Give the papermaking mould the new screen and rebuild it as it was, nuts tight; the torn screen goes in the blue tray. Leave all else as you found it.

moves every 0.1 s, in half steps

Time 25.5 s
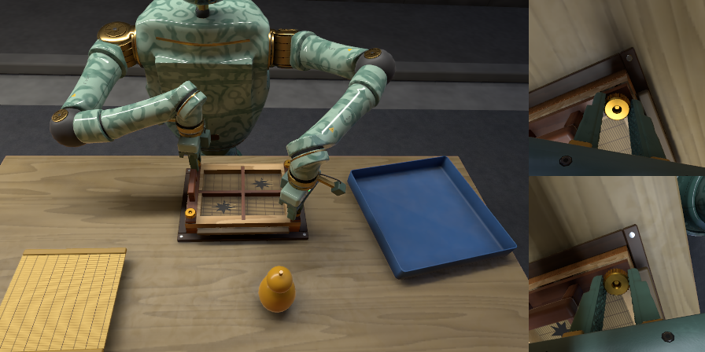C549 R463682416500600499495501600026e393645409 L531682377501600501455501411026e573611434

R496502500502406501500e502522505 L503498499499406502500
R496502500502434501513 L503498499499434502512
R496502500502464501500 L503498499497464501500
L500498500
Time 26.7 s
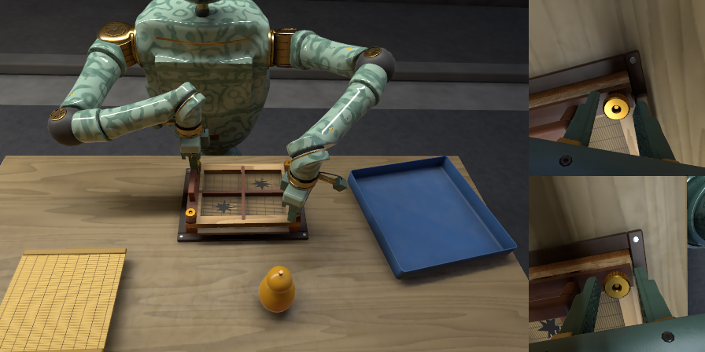C549 R463682416500600500501500600039e392644409 L531682377500600500449501414038e572610434

R502498501500616500500 L502498501499614502500e511526500
R500498500500618500500 L502498501497618501500
R499498502498618499500 L499498502498618499500
R499498502501618498500 L499500502500618500500
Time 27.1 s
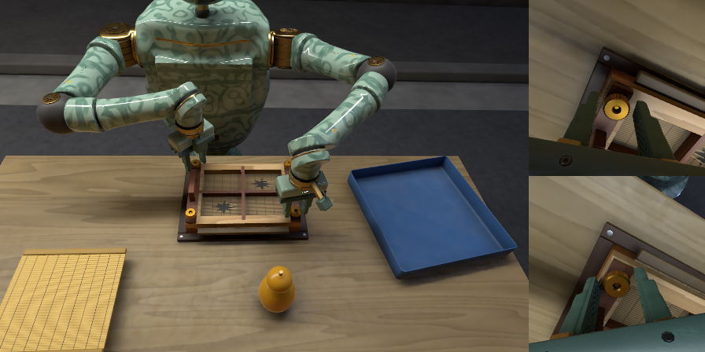C549 R463682416500600499579500561039e391634408 L531682377500600500401500486038e575616434

R499498502501618498500 L500500500500620500500
R500498500500618500500e497458503 L500500500498620499500
R499498502500618500500 L499500502498618499500
R501498503501618498500 L499498502498618499500
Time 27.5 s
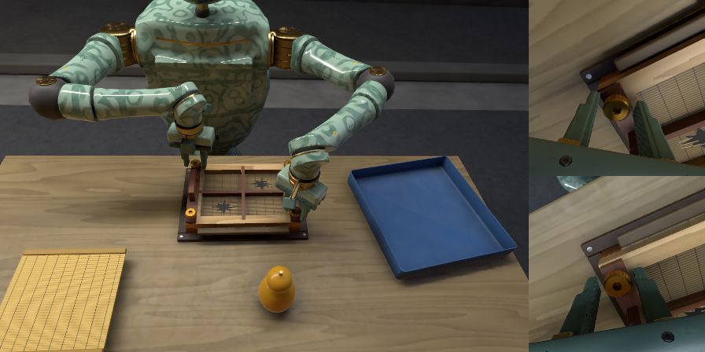C549 R463682416500600500597500476039e390624409 L532682377500600500427500569038e576623434

R501498503501618498500 L499498502500618500500
R500498500500618500500 L499500502500618500500
R500498500502618501500 L500500500498618499500
R501498503503618499500 L500500500498618499500
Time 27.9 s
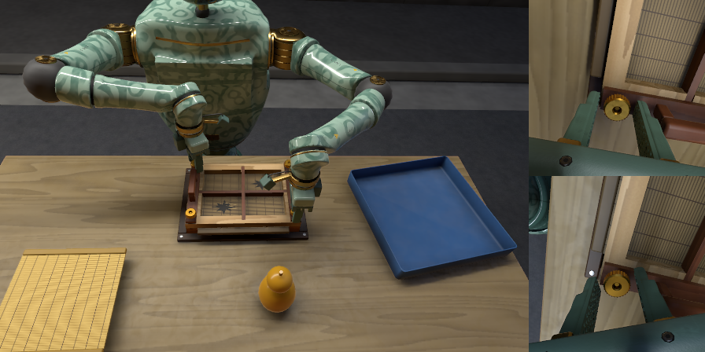C549 R463682416500600500542500409039e392612411 L532682377500600500508500600038e577629433

R499498502501618498500 L497498501500618500500
R499500502500618500500 L497498501499620502500
R499500502500616500500 L499500502497618501500
R501498503501618498500 L502500501498618499500
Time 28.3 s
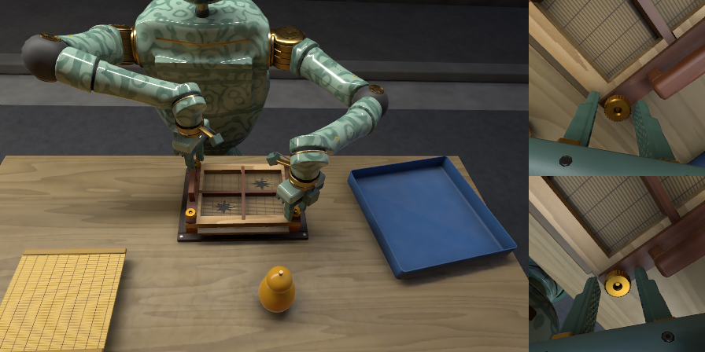C549 R463682416500600500465499406039e395602414 L531682377500600500577500564038e576636433

R501498503501618498500 L500498500498618499500
R499498502503618499500 L497498501498618499500
R499498502503616499500 L501500503498618499500
R501498503500616500500 L501500503500618500500
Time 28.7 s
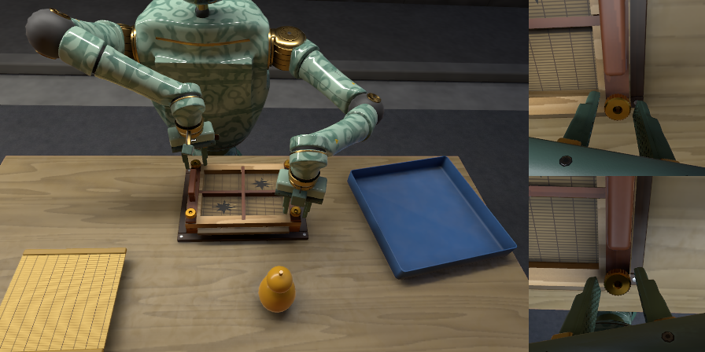C549 R463682416500600500402500480039e399591419 L532682377500600500595500468038e575642433

R501498503500616500500 L499500502500616500500
R500498500501614498500e521470522 L499500502499614502500
R500498500501594498500 L500500500499594502500
R499500502501566498474 L498500499498566499474
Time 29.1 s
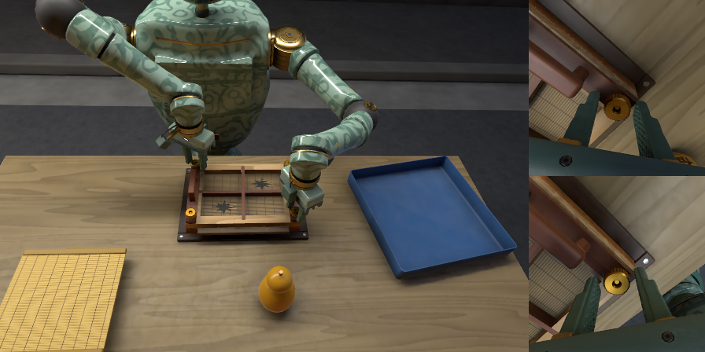C549 R463682416500600500413500548039e405583425 L532682377499600500552501415038e574648432

R499500502500536500500 L499498502498536499500
L499498502500512500500
hold
hold
hold
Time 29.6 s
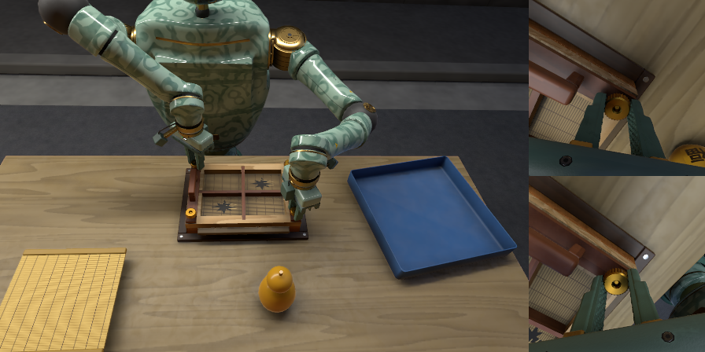C549 R463682416500600500421500562024e406582426 L532682377500600500537500407025e573649432

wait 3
L497496501
hold
hold
R499500502500478500500 L499496502500478500500
R499500502500450500500 L499496502500450500500
R500500500499422502500 L497496501502420501500
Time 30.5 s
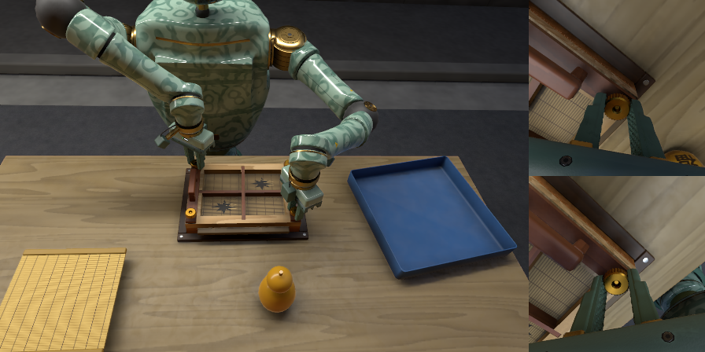C549 R463682416500600500414500552024e404584424 L532682377500600500548500413025e574647432

R500500500499400502500 L497496501502400501500
R500500500499390502500 L498496504502390501500
R501500498497386501500 L498496504502386501500
R501500498497386501500 L497496503502388501500
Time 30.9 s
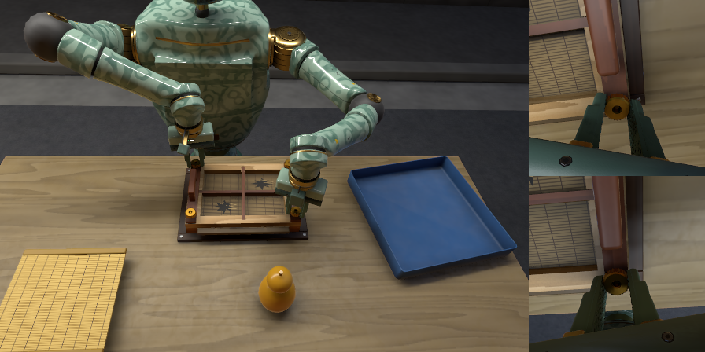C549 R463682416500600501402500479024e397594418 L532682377500600499595499470025e576641433

R503500499497386501500 L497496503504386502500
R503500499497388501500 L497496503504388502500
R503500499496388500500 L497496503503388503500
R503500499496386500500 L496496505503386503500
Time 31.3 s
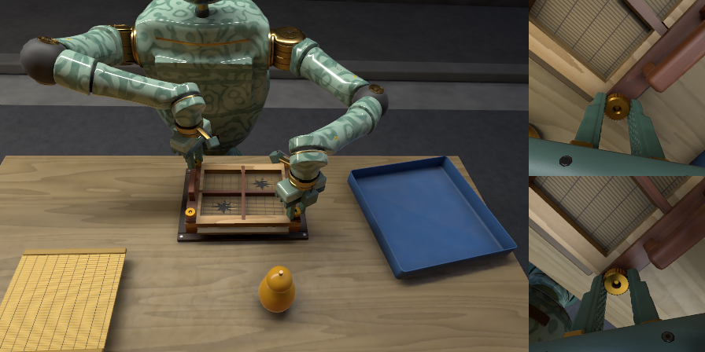C549 R462682416500600501462501408024e393604413 L532682377501600499579500562025e576634433

R503500497496386498500 L496496505501388503500
R503500497496386498500 L497496503501386503500
R503500499496388498500 L497496503501388503500
R503500499496386498500 L497496503501386503500
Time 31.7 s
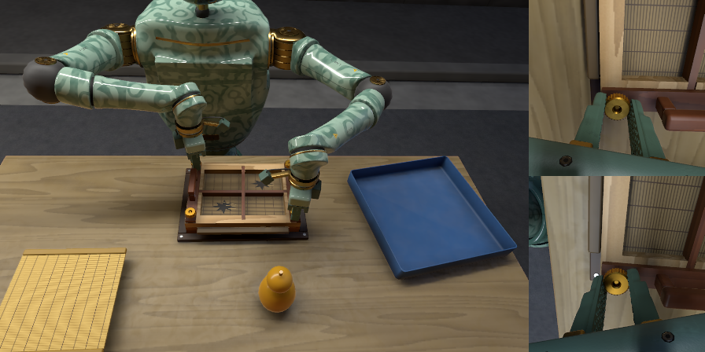C549 R463682416499600501535502407024e392614410 L532682377501600499515500599025e577629433

R503500499496386498500 L497496503501386503500
R502500501497386497500 L497496503501388503500
R502500501497386497500e494554493 L497496501501388503500
R500500500499388497500 L497496501501386503500
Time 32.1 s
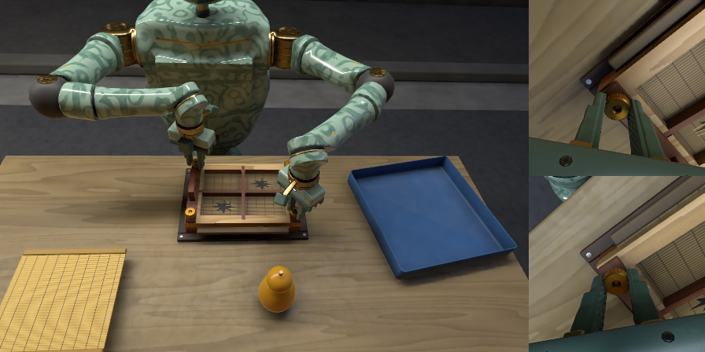C549 R463682416499600500597502476024e391624409 L532682377501600500428501569025e576623433

R499500502499386497500 L497496501501386503500
R499500502499386497500 L497496501501386503500
R499500502499386497500e498556499 L498496499499388502500
R497500501501386498500 L498496499499386502500
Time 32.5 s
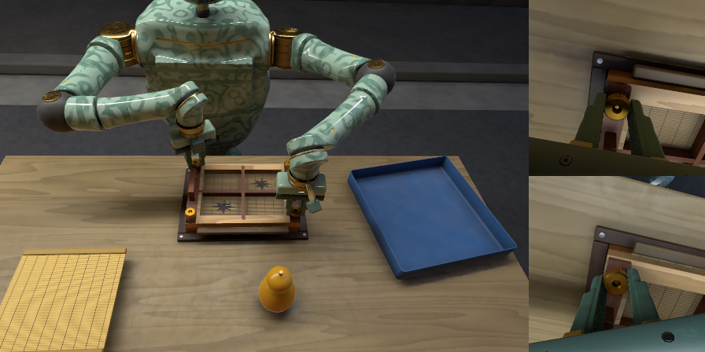C549 R463682416499600500581501558024e392634408 L531682377501600500400501490025e575617433

R497500501501386498500 L500496500499386502500
R497500501501388498500 L501496498499388502500
R497500501501388498500e504552506 L501496498499388502500
R497500501500392500500 L501496498499392502500
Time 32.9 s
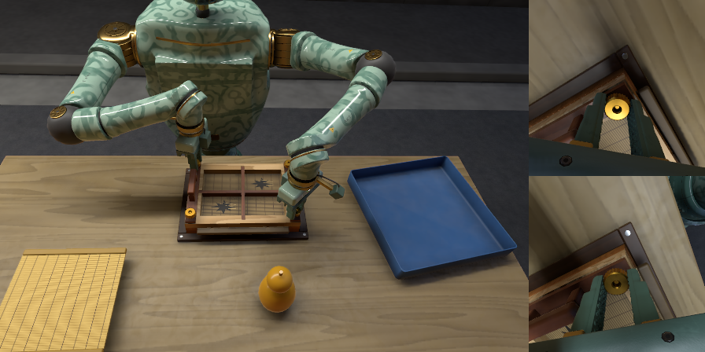C549 R463682416500600499509501600024e393644409 L531682377501600501443501418025e573611434

R496500500502400501500e503526503 L500494500499400502500
R496494500502430501500 L500490500500430500500
R496490500502462501500 L500486500500462500500
R496488500500484500500 L500484500497484501500
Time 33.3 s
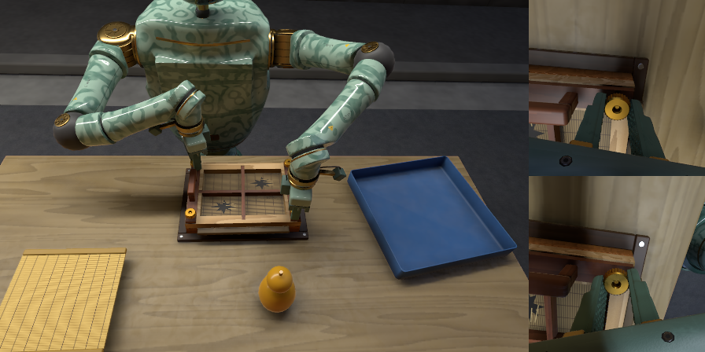C549 R463681416501600500459500591024e394648409 L531681377501600501491501400025e570607434

R497488501499494502500 L500486500
hold
hold
L500494500
hold
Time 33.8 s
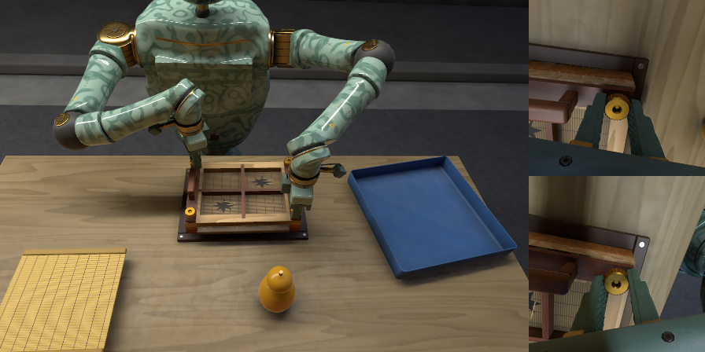C549 R463680416501600500454500589024e394648409 L531680377500600501495501400025e571606434

R497496501499502502500
hold
hold
hold
R500496500 L498494499
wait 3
R497500501 L499500502
R497504501 L499504502e499494502
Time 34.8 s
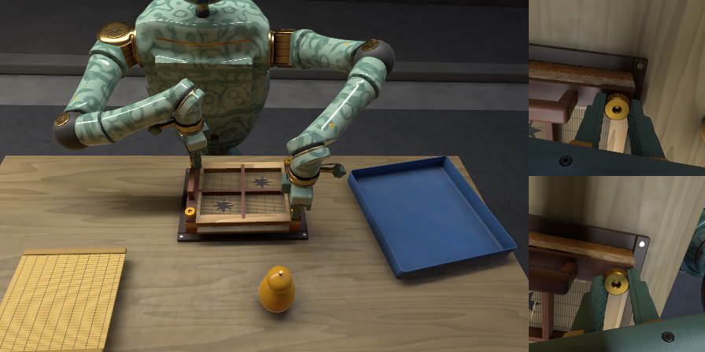C549 R463680416501600500454501589024e394648409 L531680377500600501495501400025e571606434

R500508500 L500506500e496496498
R498508499 L498506499e497502497
R498504499
R498502499501500503514 L499498502500500500513
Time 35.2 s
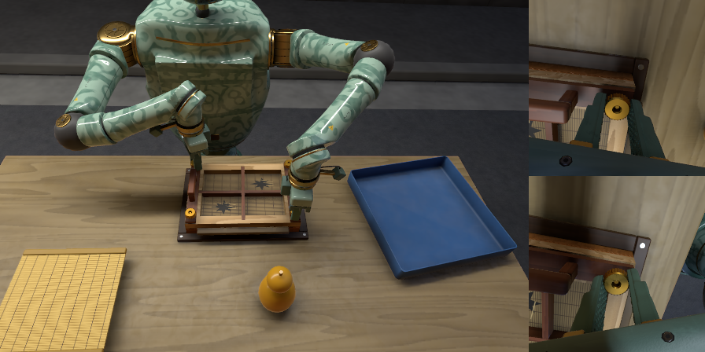C549 R463682416500600500454501589024e394649409 L531682377499600500495500400025e571606434

hold
R499500502
hold
hold
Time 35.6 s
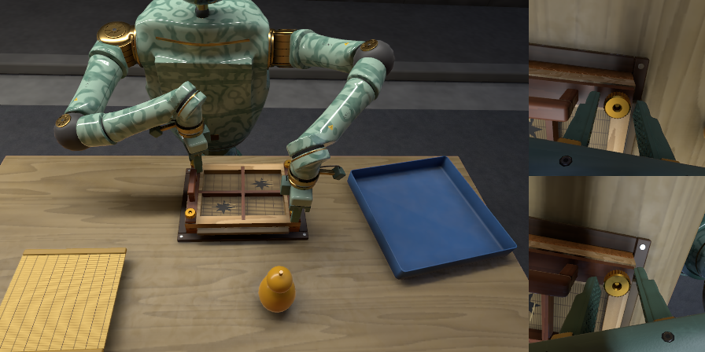C549 R463682416500600500454500589038e394648409 L531682377500600500495500400038e570606434

hold
hold
R500500500501526498500 L500500500500524500500
R500498500501556498500 L500498500498554499500
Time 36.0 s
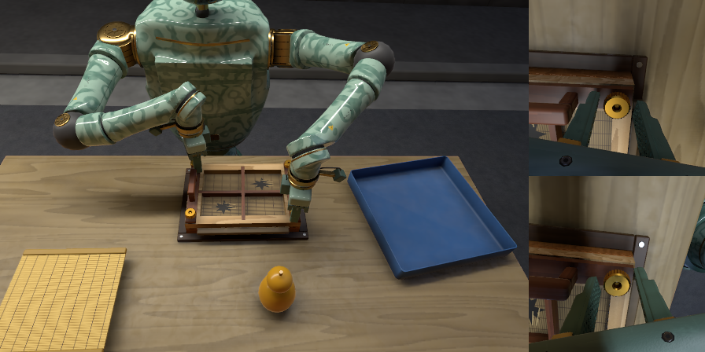C549 R463682416500600500467500594038e394648409 L531682377500600500482500402038e571607434

R499498502500584500500 L501500503498584499500
R499498502500604500500 L499500502500606500500
R499498502500614500500e493456497 L499500502500616500500
R500498500500618500500 L499500502500618500500
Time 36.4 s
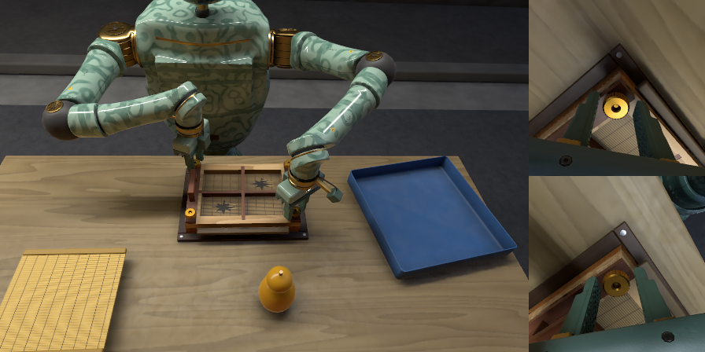C549 R463682416500600500544500590038e392639408 L531682377500600500417500445038e574613434

R502498501501618498500 L500500500498618499500
R499498502501618498500 L502498501498618499500
R499498502500618500500 L501498503500618500500
R499498502500618500500e503456503 L499500502500618500500
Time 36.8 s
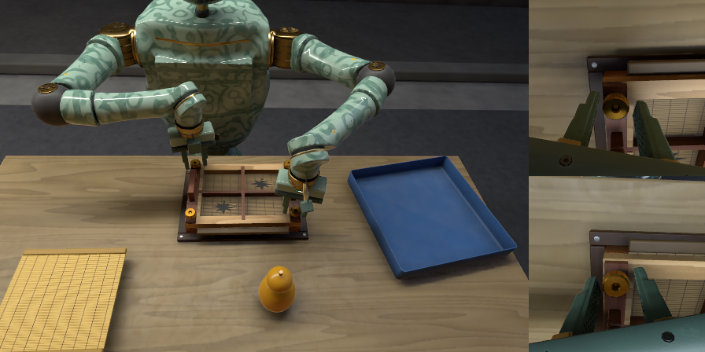C549 R463682416500600500598500521038e391628408 L531682377500600500405500531038e576620434

R499498502501618498500 L500500500498618499500
R499498502501618498500 L499500502498618499500
R500498500500618500500 L499500502500618500500
R502498501502618501500 L499498502500618500500
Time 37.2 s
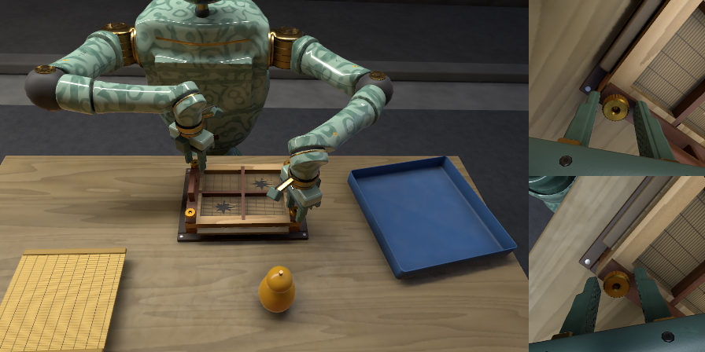C549 R463682416500600499583500445038e391618410 L531682377500600500455500589038e576626433

R501498503503616499500 L500498500498618499500
R499498502501618498500 L500500500498618499500e499520497
R499498502500618500500 L499500502500618500500
R499498502500618500500 L499498502500618500500
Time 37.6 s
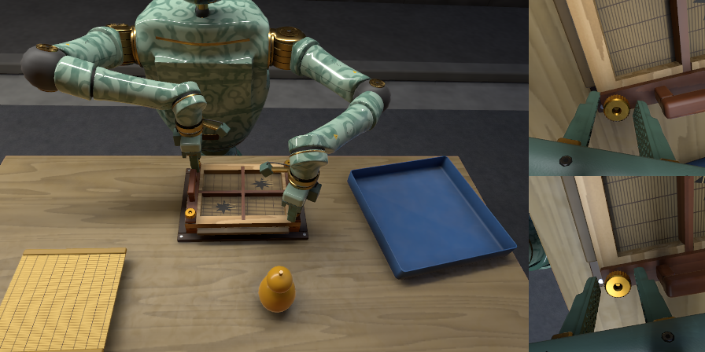C549 R463682416500600500509500400038e393607412 L531682377500600500541500591038e576631433

R501498503501618498500 L499500502497618501500
R499498502503618499500 L500500500497618501500
R499498502503618499500 L500500500498618499500
R500498500501618498500 L499500502498618499500
